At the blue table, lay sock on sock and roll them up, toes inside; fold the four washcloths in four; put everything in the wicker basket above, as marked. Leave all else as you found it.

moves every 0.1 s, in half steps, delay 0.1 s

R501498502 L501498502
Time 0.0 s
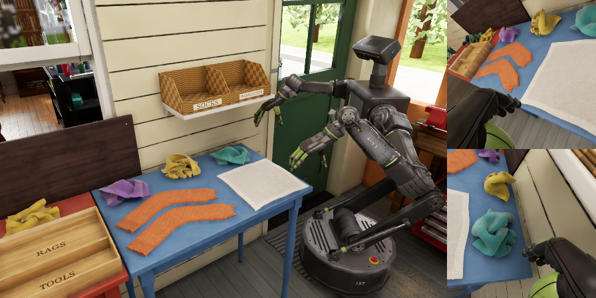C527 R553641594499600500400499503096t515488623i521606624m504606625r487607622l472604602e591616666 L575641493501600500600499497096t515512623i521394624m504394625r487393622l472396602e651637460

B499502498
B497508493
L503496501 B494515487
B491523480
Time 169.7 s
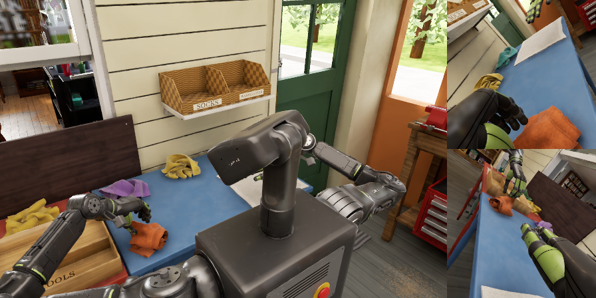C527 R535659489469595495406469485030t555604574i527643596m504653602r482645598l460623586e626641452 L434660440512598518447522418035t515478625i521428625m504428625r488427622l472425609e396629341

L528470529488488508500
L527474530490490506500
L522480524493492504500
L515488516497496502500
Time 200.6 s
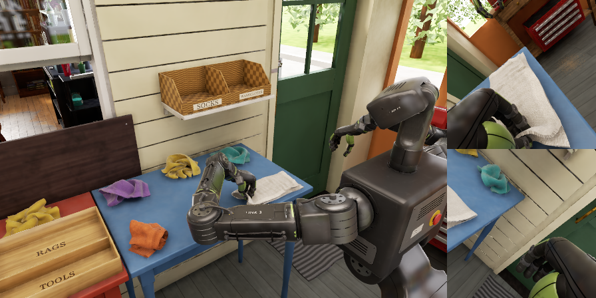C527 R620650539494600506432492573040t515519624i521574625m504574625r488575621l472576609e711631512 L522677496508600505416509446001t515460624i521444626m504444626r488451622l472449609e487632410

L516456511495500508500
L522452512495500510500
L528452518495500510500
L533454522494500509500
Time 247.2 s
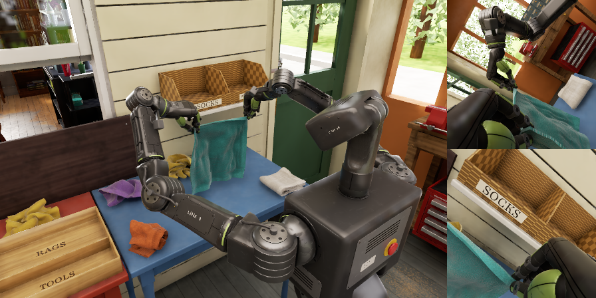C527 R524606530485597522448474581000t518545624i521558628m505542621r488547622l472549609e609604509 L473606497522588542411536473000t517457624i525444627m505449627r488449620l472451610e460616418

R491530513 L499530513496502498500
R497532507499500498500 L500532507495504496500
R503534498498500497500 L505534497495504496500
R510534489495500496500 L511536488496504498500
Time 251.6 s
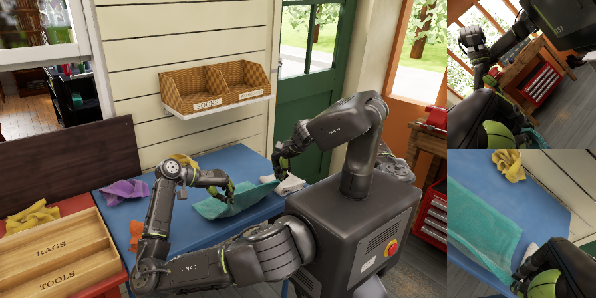C527 R550649488506599491446511583000t518545624i521558628m505542621r488547622l472549609e626614510 L502649455540590515411542483000t517457624i525444627m505449627r488450620l472451610e454655385

hold
R497498502 L499498503
R493500507 L495500508
R490502514499500498500 L490502514499502503500
R485502521496500498500 L485502521499504503500
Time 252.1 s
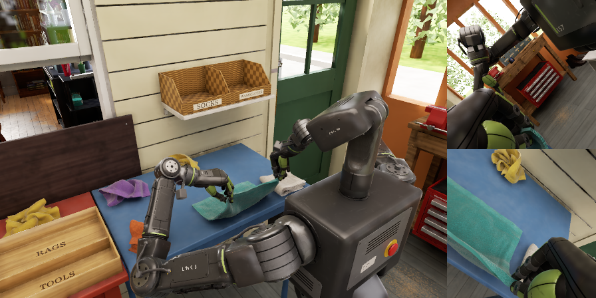C527 R548649490506599491446511583000t518545624i521558628m505542621r488547622l472549609e625615510 L501649457540591514411542484000t517457624i525444627m505449627r488450620l472451610e454655387

R481504529 L481504529497506502500
R477508534496500498500 L478508533497506502500
R476510537496500498500 L477508534498506504500
R476512537496500498500 L477512531498508504500
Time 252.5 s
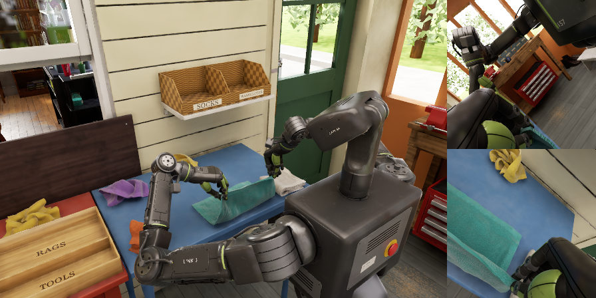C527 R544651496508599488446515583000t518545624i521558628m505542621r488547622l472549609e623616510 L496651463539591511410540486000t517457624i525444627m505449627r488450620l472451610e455654393

R476514537495500496500 L477512531498508504500
R475516535493500497500 L477514531498506504500
R475518535493500497500 L477518531497506502500
R477520534493500497500 L479522530497506502500
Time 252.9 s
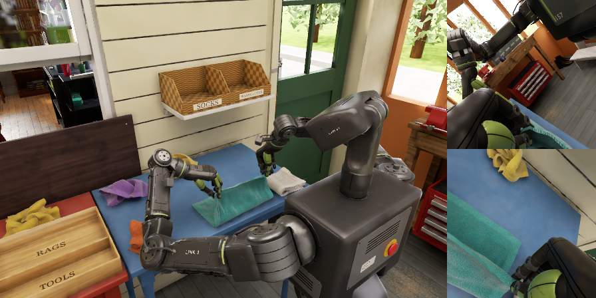C527 R538654505511598483447520582000t518545624i521558628m505542621r488547622l472549609e620618511 L491654470538592507408538491000t517457624i525444627m505449627r488450620l472451610e457651401

R477524534493500497500 L479524530498506504500
R479526535495500496500e479504501 L479524527498506504500e509478532
R478526533494500494500 L481524526498508504500e508472531
R478524533492500495500 L481524526499508503500e508470531
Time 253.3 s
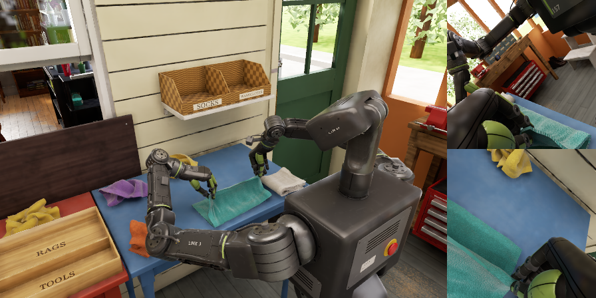C527 R533660512515596478447526581000t518545624i521558628m505542621r488547622l472549609e615620511 L486660476536593502407536494000t517457624i525444627m505449627r488450620l472451610e459648409

R479528530491500496500 L481526526499506503500
R482526528492502495500 L482526523500506504500
R485522524494500494500 L486522519502506503500
R487516518495500496500 L490518514501506502500
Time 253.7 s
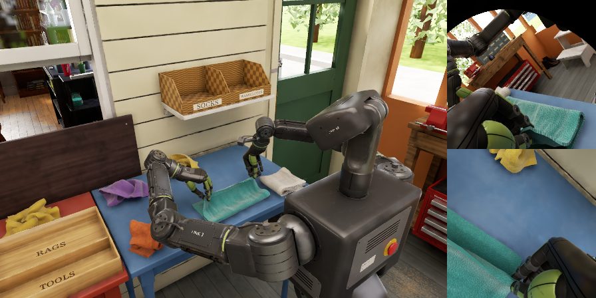C527 R529666519519594471449534579000t517545624i521558628m505542621r488547622l472549609e610623510 L482666482535594500406535499000t517457624i525444627m505449627r488450620l472451610e462643416

R491512513 L494512509
R495508508497500499500 L496506505
L498502501
hold
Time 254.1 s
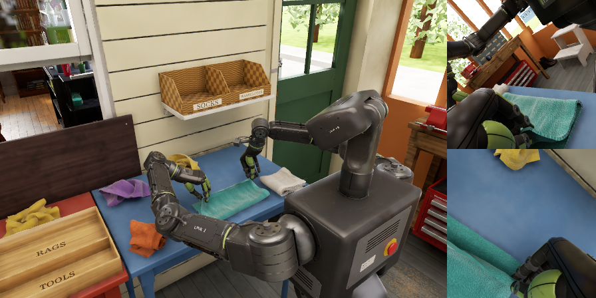C527 R527669522520593468449538578000t517545624i521558628m505542621r488547622l472549609e606624510 L480669485534594500406534502000t517457624i525444627m505449627r488450620l472451610e465641420

hold
hold
R499502503 L498502501
R497506507 L495506503500498500500
R493512512499500498500 L494508506500496500500
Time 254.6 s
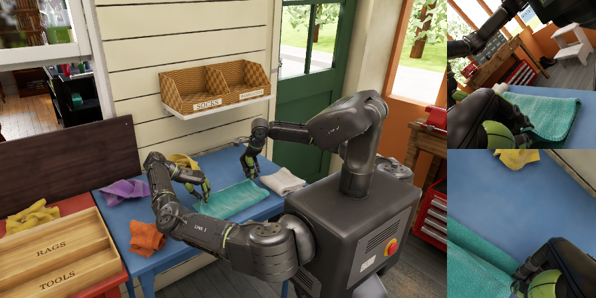C527 R527670522520593468449537578000t517545624i521558628m505542621r488547622l472549609e605624510 L479670485534594500406534501000t517457624i525444627m505449627r488450620l472451610e465640421

R492514514 L491512508501496502500
R491516515499500498500 L489514509499494503500
R494516516499502498500 L491514508498494501500
R495512515499502498500 L492510505500496500500
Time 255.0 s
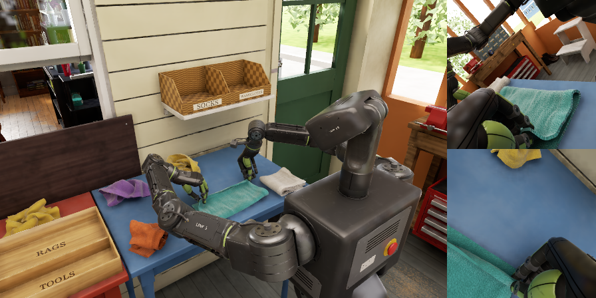C527 R525673525521592467450539577000t517545624i521558628m505542621r488547622l472549609e603625509 L477673487534594501406534498000t517457624i525444627m505449627r488450620l472451610e466640422

R496508509499500498500 L493506504
R499502506 L498502501500498500500
hold
hold
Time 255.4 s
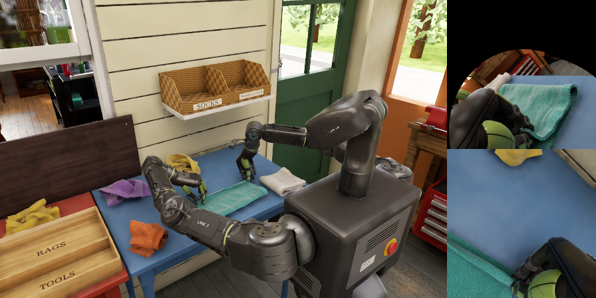C527 R524675527522591466451540577000t518545624i521558628m505542621r488547622l472549609e600626509 L476675489534594501406534496000t517457624i525444627m505449627r488450620l472451610e468639424

hold
Rt501524488i498477491m500502501r500501500l500502500 L498496497501498502500t502473486i494518492m500510494r500499500l500498500
Rt499507496i499493498m500507502r500507500l499506500 L496496498501496502500t500490494i495508496m499500497r499492501l499492501
R503494501t498488500i500504498m499520504r499517500l499517501 L495494496500496500500t499510499i498494498m499489500r499485502l500486500
R503492501t498483501i500509498m499524505r500515500l500518500 L495494496500496500500t499517501i501487500m499488500r500488501l499482500
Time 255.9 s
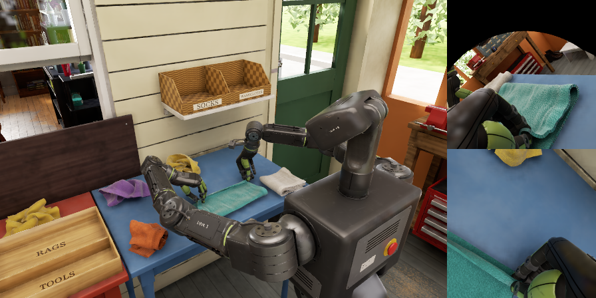C527 R524675527522592466451540577000t517544623i521560628m505549622r487555622l471557610e600626509 L475674489534594502406534494001t516458623i521442626m504443627r487442621l472443610e467639424

R500490500498500501500t498479502i500510498m499520503r501508499l501512499 L496492498500494500500t499518501i500489499m500487498r500488501l500490499
R500492500t499487501i499509498m500512500r500506500l501506499 L496494498500494500500t500510501i500494500m500492499l501493499
Rt500496500i500502499m500503499 L496494498500496500500t500503500m500497499r500497500
R501496497t500501500i500499500m500499500 L499496498500496500500i500501500
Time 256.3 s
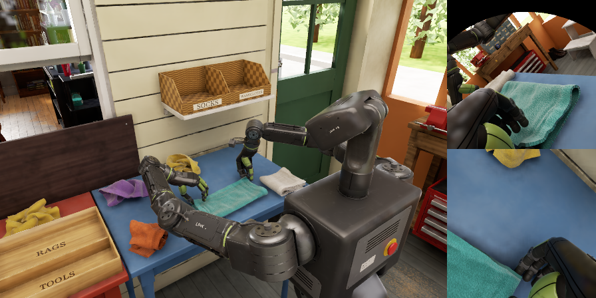C527 R524674528522591466450541577030t515525625i521569625m504570625r488566621l472569609e600626509 L474674489534594503406534491028t515475624i521432625m504432625r487431622l472432609e466639422

Lt500499500m500501500
R501496497
hold
hold
hold
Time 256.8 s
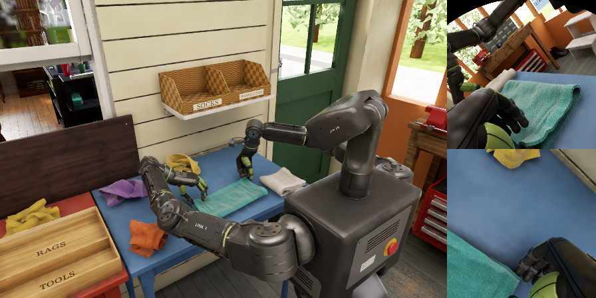C527 R524674528522591466450541577027t515526625i521568625m504568625r487567622l472570609e600626509 L474674489534594504406534490026t515474624i521433625m504433625r488432621l473430609e466639422

hold
R498494504501500502500t500498500i500502500m500502500r500503500l500502500 L493494497501496502500t500506500i500494500m500494500r500494500l500494500
R496490512 L483488496501490502500
R491482520504500502500i500501500 L473482496499482503500r500496500
R491476523507500503500 L470478493499478506500
R500470519512500507500 L476474492498478508500
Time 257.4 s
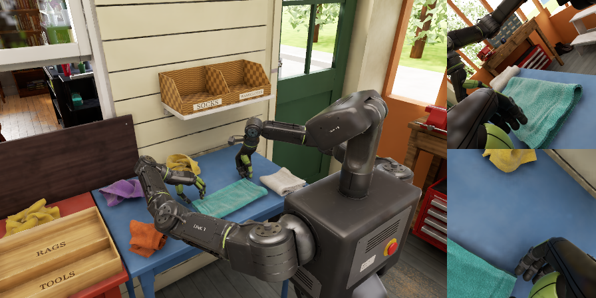C527 R522672530521592467450539577030t515524625i521569625m504569625r487570622l472572609e599625509 L470672489532595506407533483037t515479624i521427625m504427625r488426621l473425609e464639419

R509464513518500513500 L486472490498480508500
R515460512520500513500 L497470488498480511500
R519458511520500513500e539482506 L500468486498480511500e474496462
R525456513519500511500 L502470485496482509500
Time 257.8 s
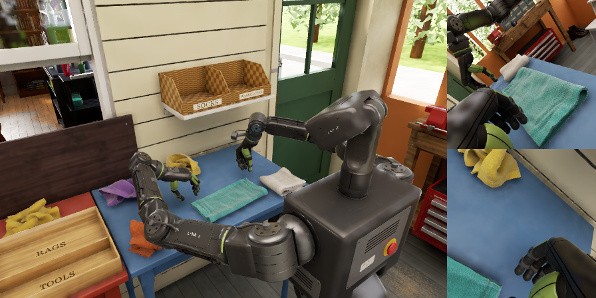C527 R523664535513597480447524581030t515524625i521569625m504570625r487570622l472572609e606621510 L466665487523597509409524466038t515480624i521427625m504427625r488426621l473425609e457640409

R526456512519500511500 L507470481496484509500
R521466510514500510500 L510478482497488507500
R516476506509500506500 L509484487498492504500
R507486503 L505492492
